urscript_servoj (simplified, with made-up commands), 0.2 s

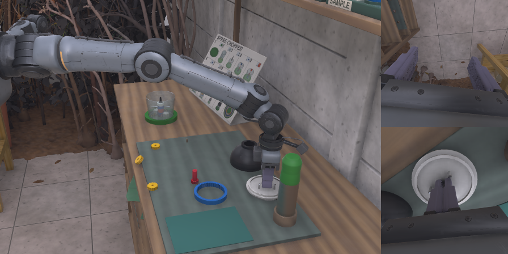R joints 53 99 -132 35 -22 59 -20, -33 -906 37, 0 0 -100, -100 8 0, 5. L joints 63 -20 -10 41 -1 -106 23, 666 -11 140, 0 0 -100, 0 100 0, 94. Torso joints 733. Base. Camera -1030 -706 716, 89 2 -45, 3 -100 0
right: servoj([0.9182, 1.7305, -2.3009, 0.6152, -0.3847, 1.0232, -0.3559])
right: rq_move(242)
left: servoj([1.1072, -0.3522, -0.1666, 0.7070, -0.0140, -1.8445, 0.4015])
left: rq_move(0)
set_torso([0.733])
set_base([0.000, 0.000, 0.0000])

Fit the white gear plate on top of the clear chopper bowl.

right: servoj([0.7577, 1.7691, -2.0729, 0.6511, -0.5163, 1.0090, -0.4608])
right: rq_move(255)
